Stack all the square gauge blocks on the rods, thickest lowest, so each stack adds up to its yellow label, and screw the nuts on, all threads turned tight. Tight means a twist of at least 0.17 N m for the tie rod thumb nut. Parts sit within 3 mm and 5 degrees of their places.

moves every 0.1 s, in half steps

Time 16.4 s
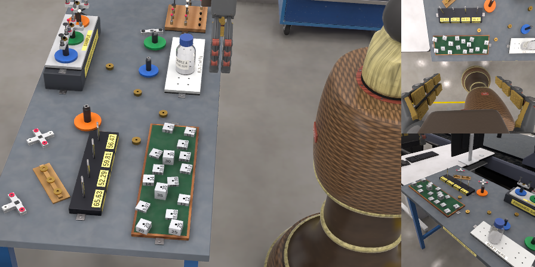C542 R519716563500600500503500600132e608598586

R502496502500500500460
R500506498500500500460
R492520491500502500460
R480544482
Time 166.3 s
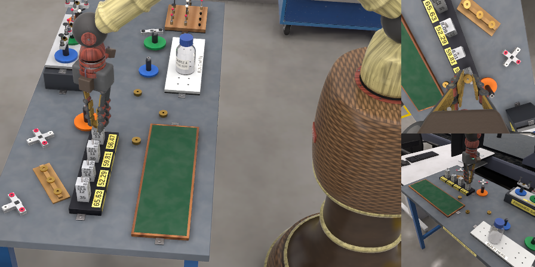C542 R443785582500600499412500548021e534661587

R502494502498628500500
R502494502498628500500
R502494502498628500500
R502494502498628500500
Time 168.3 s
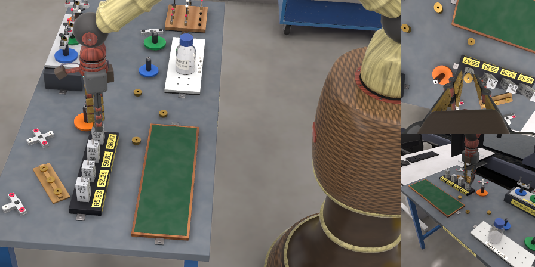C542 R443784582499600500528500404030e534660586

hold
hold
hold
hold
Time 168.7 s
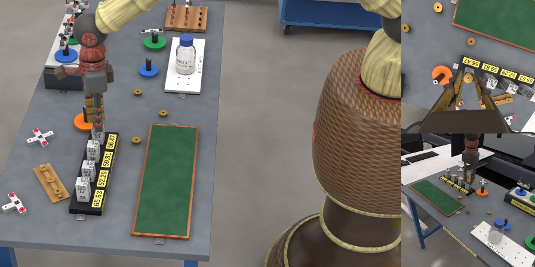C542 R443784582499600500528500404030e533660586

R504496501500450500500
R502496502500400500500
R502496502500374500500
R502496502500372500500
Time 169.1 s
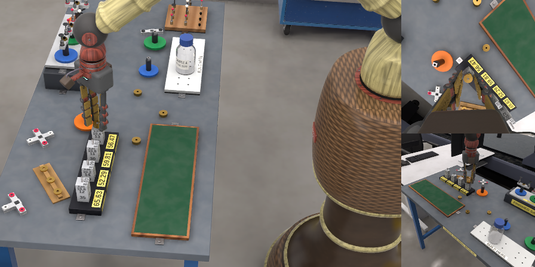C542 R443784582499600500581501441030e534660586

R504496501500372500500
R503496504500372500500
R503496504500372500500
R503496504500372500500
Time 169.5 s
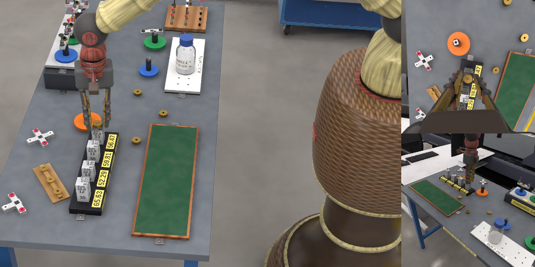C542 R444784582499600499596501526030e534660587

R502496502500372502500
R502496502500372502500
R502496502500372500500
R500496502500372500500
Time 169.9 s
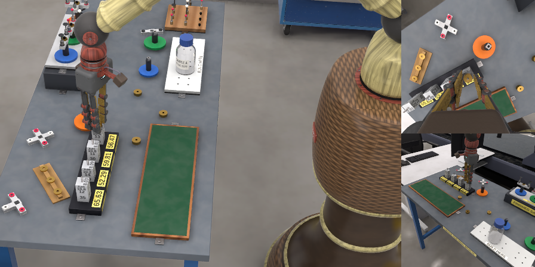C542 R444784582499600499540501592030e534660587

R500498502500372500500
R500496502500372500500
R502496502500372500500
R502496502500372502500
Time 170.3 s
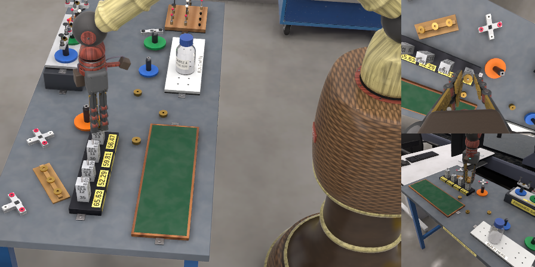C542 R443784582500600498453501588030e533660587

R502498502500372502500
R502496502500372502500
R502496502502372502500
R502496502502372502500
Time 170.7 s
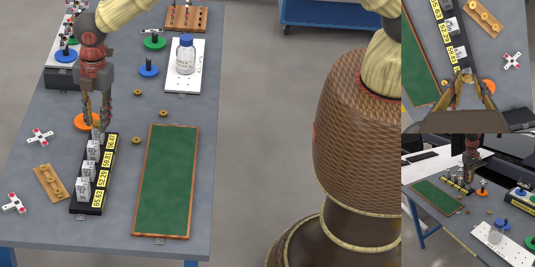C542 R443785582499600499402500519030e533660587

R502496500500372500500
R502496500500372500500
R502496502500372500500
R504496501500372502483
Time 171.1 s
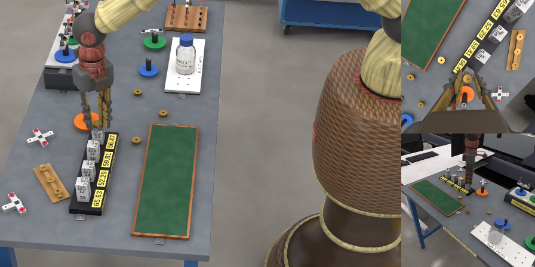C542 R443784582500600499424499435030e533661587

R502496502500372502500
R504498501500380502500
R502496502500422500500
R502496502500468500500
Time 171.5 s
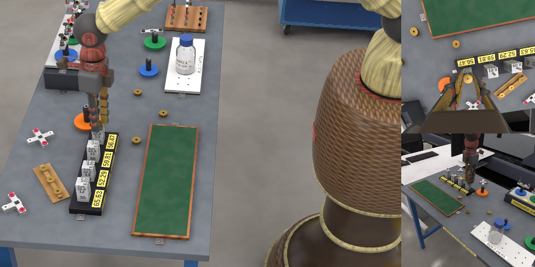C542 R443785582499600499481499402024e534660587

hold
R502496502
hold
hold
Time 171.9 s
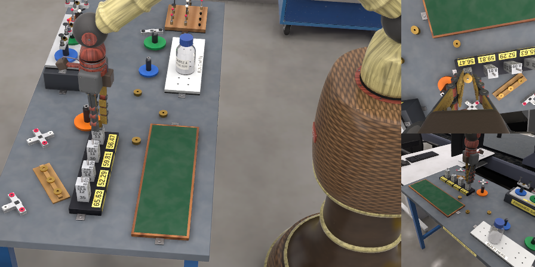C542 R443785582499600499482499402021e534660587

hold
R502496502500550500500
R502496502500598500500
R502496502500626500500
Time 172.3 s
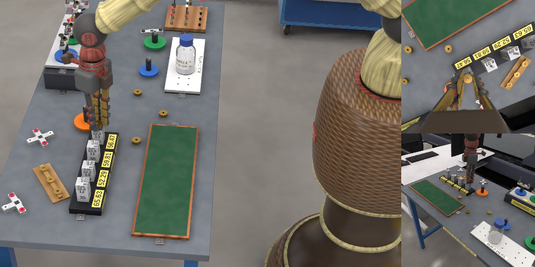C542 R443785582499600500443499418021e534660587

R502496502498628500500
R502496502498628500500
R502496502498628498500
R502496502498628498500
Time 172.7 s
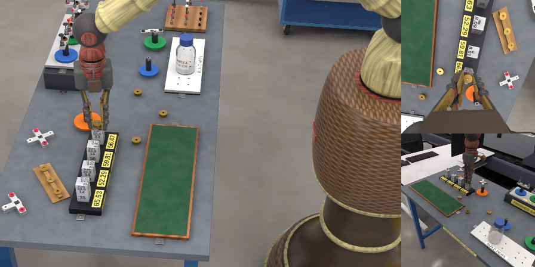C542 R443785582500600499400500494021e534661587

R502496502498628500500
R502496502500628500500
R502496502498628498500
R502496502498628500500
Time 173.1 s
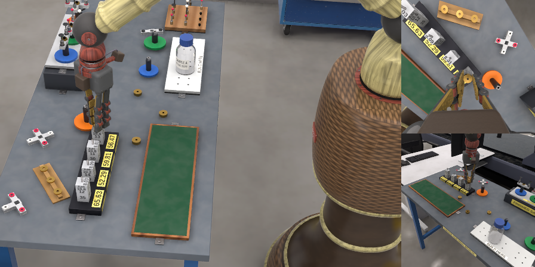C542 R443785582499600499433500574021e534661587

R502496502498628500500
R502496502498628500500
R502496502498628500500
R502494502498628500500
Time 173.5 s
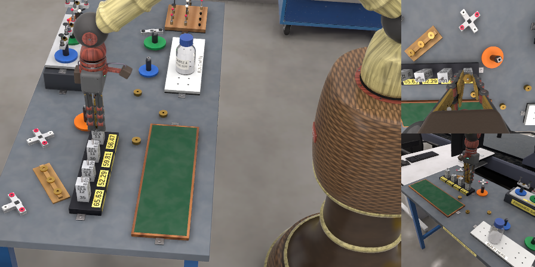C542 R443785582499600499515501599021e534660587

R502494502498628500500
R502494502498628500500
R502494502498628500500
R502494502498630500500
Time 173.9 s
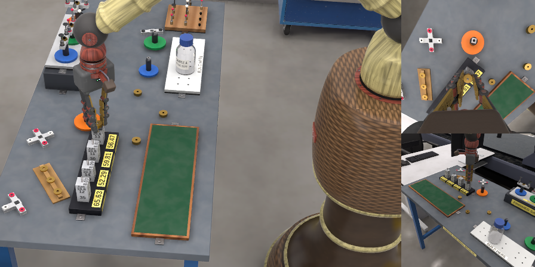C542 R444785582499600500587501550021e534660587

R502494502498630500500
R502494502498628500500
R502494502498628500500
R502494502500628500500
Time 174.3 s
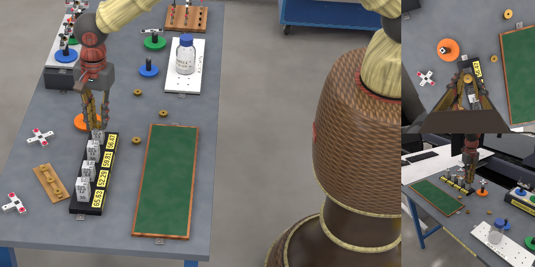C542 R444785582499600499593500463021e534660587

R502494502500628500510
R500494502500628500509
R500494502500620500500
R502494502500578500500
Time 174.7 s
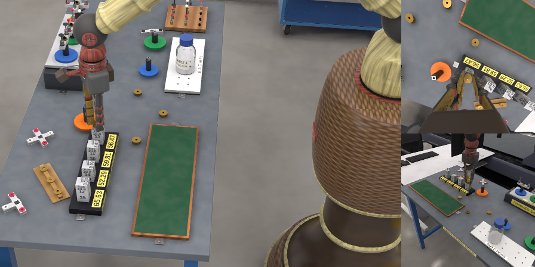C542 R443785582499600500534500406023e534660587

R502494502500532500500
R502498502500506500500
hold
hold
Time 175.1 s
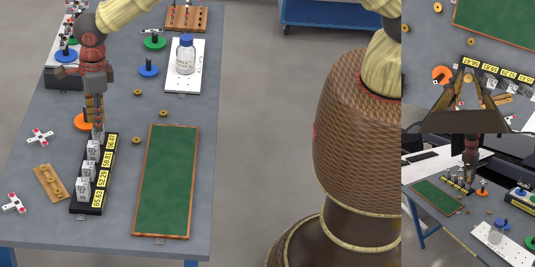C542 R443785582499600500528500404030e534661587

hold
hold
R504496501500450500500
R504496501500400500500
R502496502500374500500
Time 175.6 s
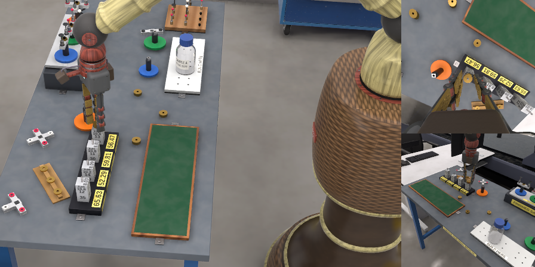C542 R443785582499600500557500418030e534660586

R503496504500372500500
R503496504500372500500
R505496503500372500500
R502496502500372502500
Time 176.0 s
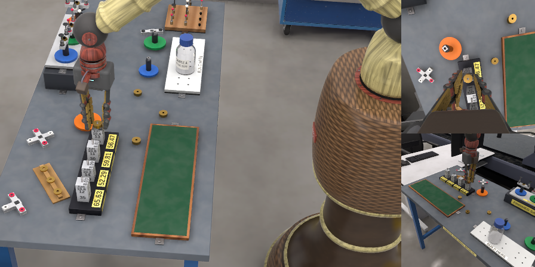C542 R444784582499600499600501493030e534660587

R502496502500372502500
R503496504500372500500
R503496504500372500500
R500498502500372500500
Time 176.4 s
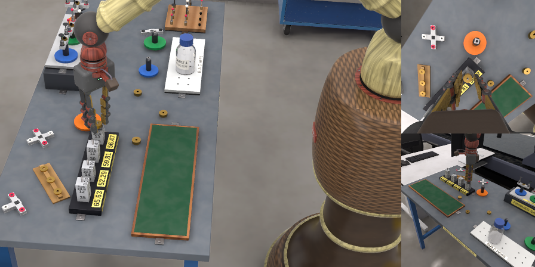C542 R444784582499600499568501573030e534660587

R500496502500372500500
R502496502500372500500
R502496502500372500500
R502496502500372502500
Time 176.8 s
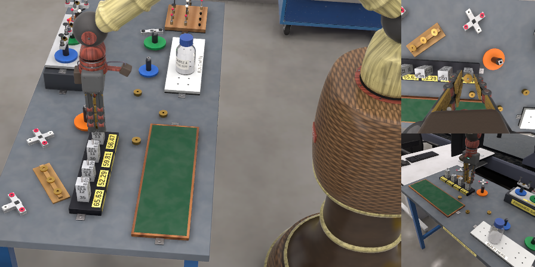C542 R443784582500600498485501599030e534661587

R500496502500372502500
R500496502500372502500
R502496502500372500500
R502496502500372500500
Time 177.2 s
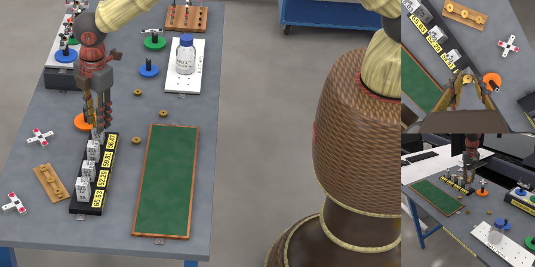C542 R443785582500600499414501550030e534661587

R502496500500372502500
R502496500500372502500
R502496500500372502500
R502496502500372502500
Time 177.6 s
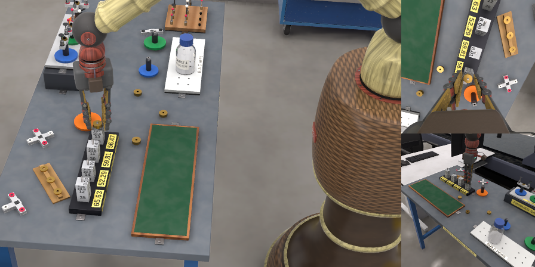C542 R443784582500600499407500464030e534661587

R502496502500372500483
R502496502500372500500
R502496502500380500500
R504496501500422502500
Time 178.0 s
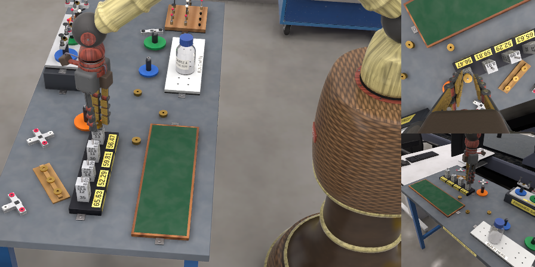C542 R443785582500600499468499405025e534661587

R504496501500468502500
R502496502
hold
hold
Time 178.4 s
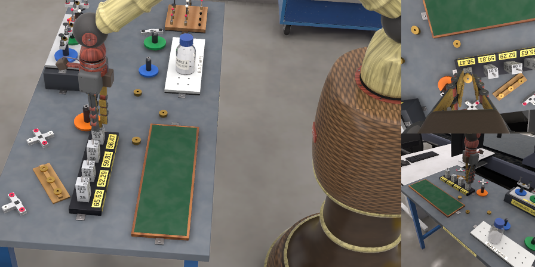C542 R443785582499600500482500402021e534661587

R502496502500500500500
hold
hold
R502496502500546500500
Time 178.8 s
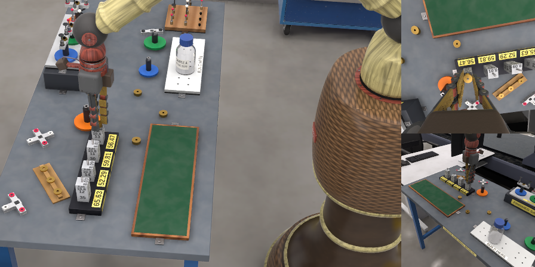C542 R443785582499600500482500402021e534661587

R502496502500590500500
R502496502500598500500
R502496502500582500500
R502496502498572500500
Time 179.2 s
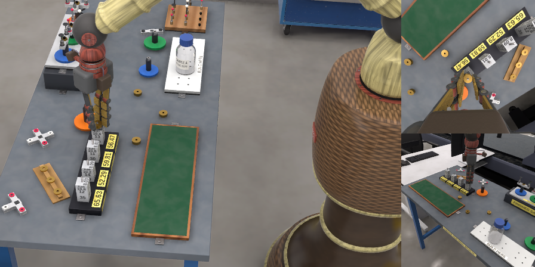C542 R443785582499600500430500428021e534661586

R502496502498570500500
R502496502500570500490
R502496502500570500500
R502496502498570500500
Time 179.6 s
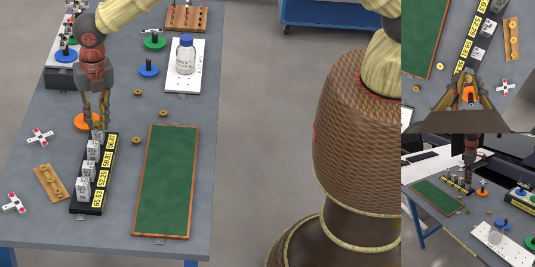C542 R443785582500600500405500470021e534661586

R502496502498570500500
R502496502498570500500
R502496502500570500500
R502496502500570500500
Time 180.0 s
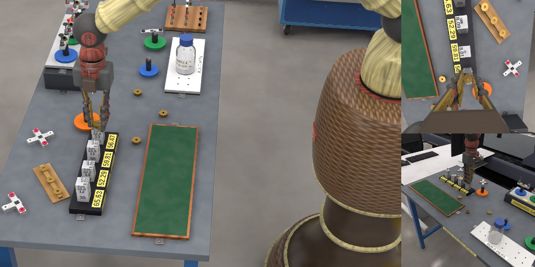C542 R443785582500600499402500519021e534661587

R502496502500570500500
R502496502498570500500
R502494502498570500500
R502494502498570500500
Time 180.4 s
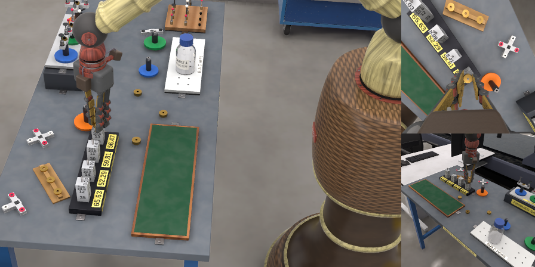C542 R443785582499600499422500563021e534661587

R502494502500568498500
R502494502498568498500
R502494502498566500500
R502494502498552500500
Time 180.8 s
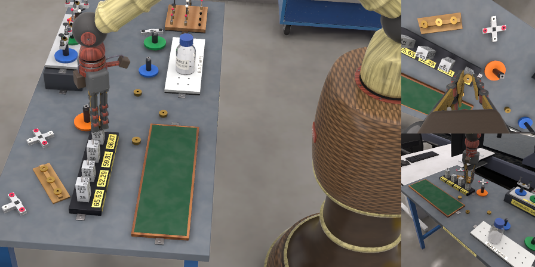C542 R443785582500600499460501592021e534661587

R502494502500536500500
R502496502500500500500
hold
hold
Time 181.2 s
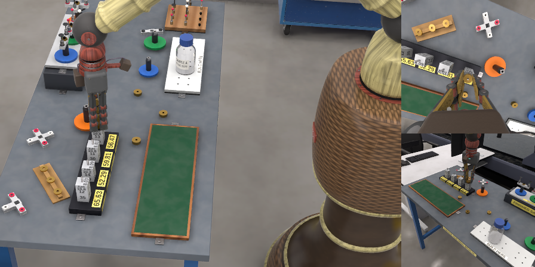C542 R443785582500600499468501595021e534661587

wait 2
R502496502500502500500
R502496502500518500500
R502496502500532500500
R502496502500528500500
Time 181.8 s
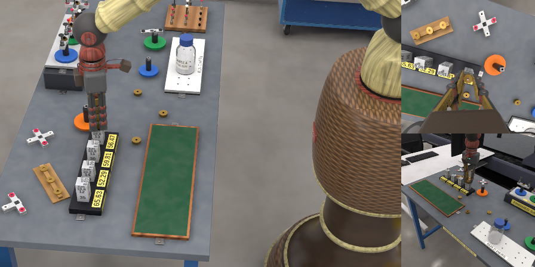C542 R443785582500600499478501598021e534661587

hold
hold
hold
R502496502500512500500
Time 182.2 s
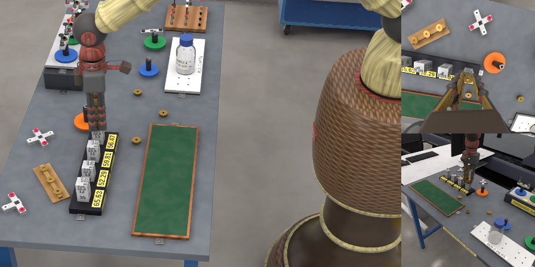C542 R443785582500600499483501599021e534661587

R502496502500522500500
R502496502500520500500
hold
hold
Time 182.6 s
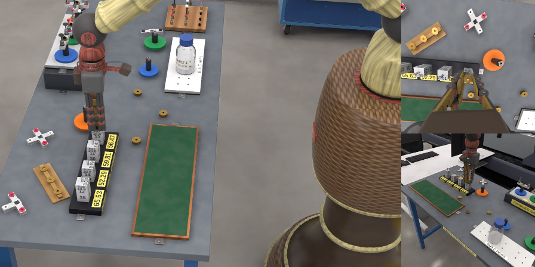C542 R443785582500600499493501600021e534661587

R502496502500502500512
hold
hold
hold
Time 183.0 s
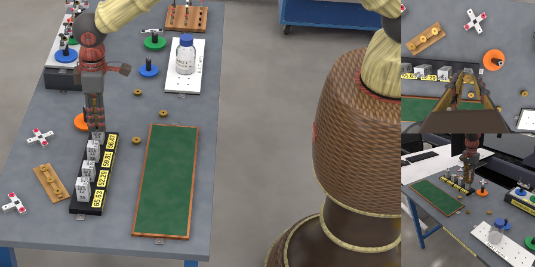C542 R443785582500600499494501600030e534661587

hold
hold
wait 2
R505480503
R506464509
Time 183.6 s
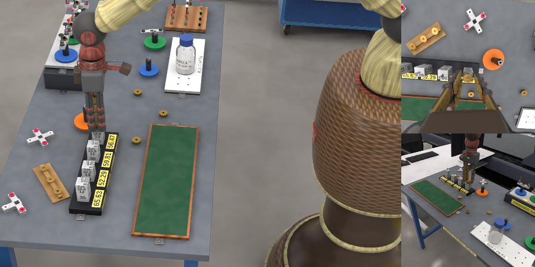C542 R443783582500600499494501600033e534661587

R516454538
R531466571498502500500
R539486598498506500500
R543508608500508500500
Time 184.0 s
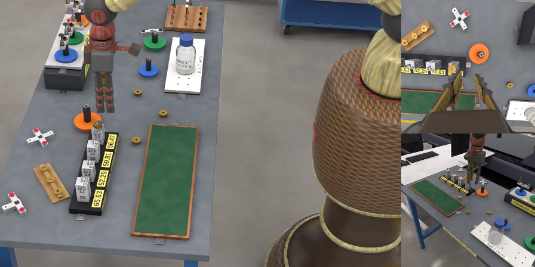C542 R449778597499600499497501600033e538653593

R543524608500508500500
R544530605500506500500
R542530606502508500500
R542532606502508500500
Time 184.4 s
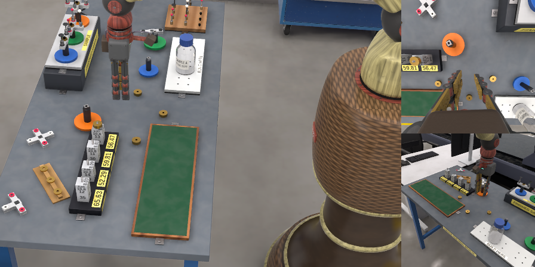C542 R458785618499600499502501600033e541652605

R539532600502508500500
R537532590500506500500
R533534573500506500500
R523532554
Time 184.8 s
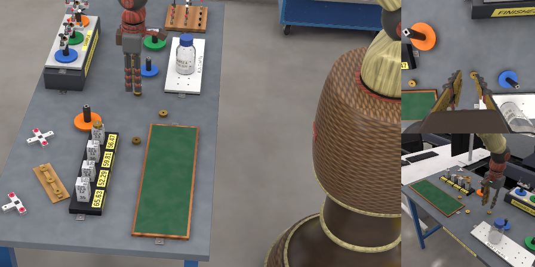C542 R464792635499600498507502600033e542654615

R515524532502502500500
R508518517
hold
hold
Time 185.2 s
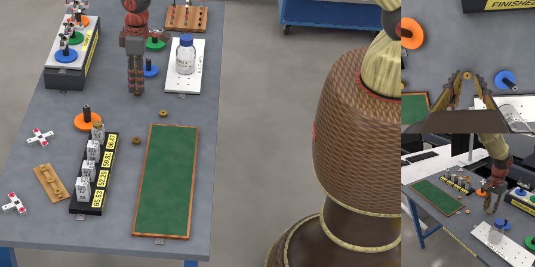C542 R465796639499600499507501600033e541657618

hold
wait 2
R502498500
hold
R502498498
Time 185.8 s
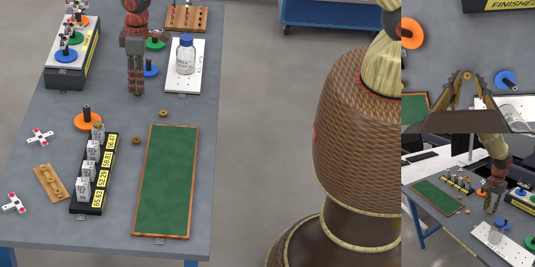C542 R465796639499600499507501600033e541657618

hold
hold
hold
R504506497
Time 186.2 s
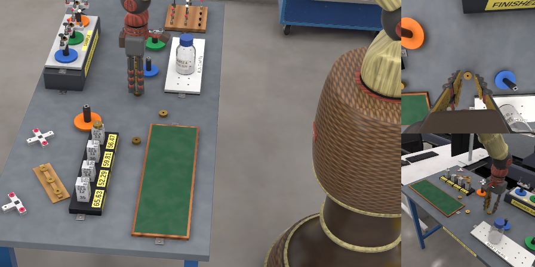C542 R465796639499600499507501600033e541657618

R504516497
R504522497
R502520500500500500481
R502512500
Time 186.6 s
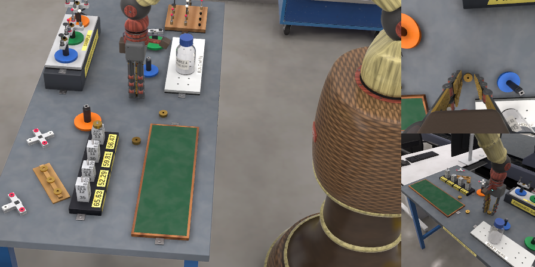C542 R465801638500600499507501600033e540660618

R502506500
hold
hold
hold
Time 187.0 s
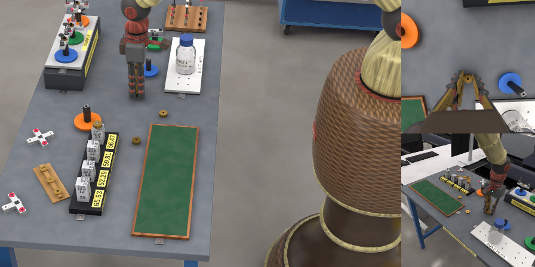C542 R465802638500600499507501600022e540661618

hold
hold
R502496500500500500490
R502494500
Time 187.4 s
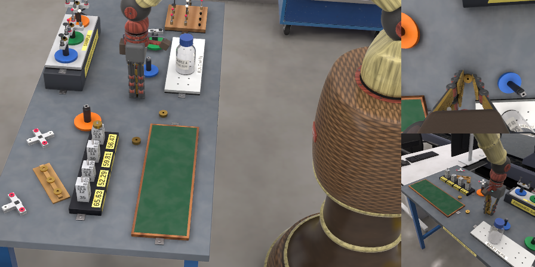C542 R465802638500600499507501600021e540661618

R502480498
R499466494500498502500
R492450473500484502500
R488446451500466500500
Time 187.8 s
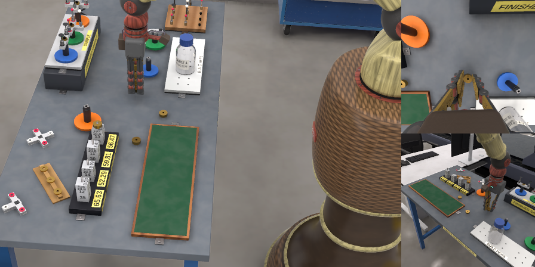C542 R464795635499600499500501600021e541657617

R482448434502438498500
R479458429500416500500
R478464425500406500500
R478468425498404500500
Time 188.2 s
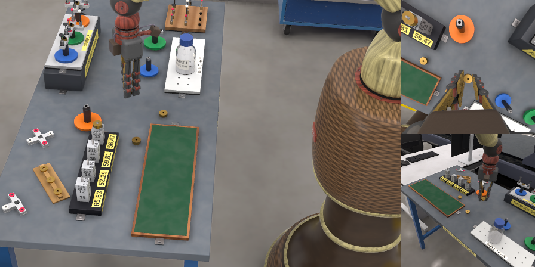C542 R460787621500600499445500584021e541653609

R478468425500404500500
R480472424500402500500
R478474425500402500500
R478474425498404500500
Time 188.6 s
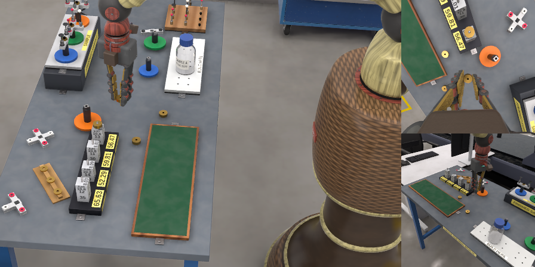C542 R455782605500600500405500530021e540652600

R478474425498404500500
R478474425498404500500
R478476425500402500500
R478476425500402500500
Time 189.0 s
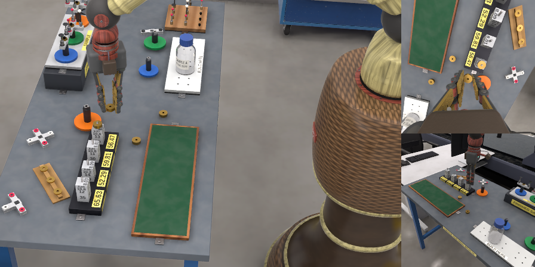C542 R450778590501600500407501463021e539652592

R478478425498402500500
R478480425498404500500
R478486425498404500500
R478488425498406502500
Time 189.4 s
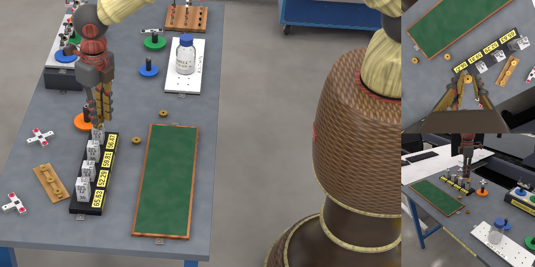C542 R445775574501600500451500413021e537654584

R482498434498416502500
R487506446500430502500
R492512469500456500500
R497514486
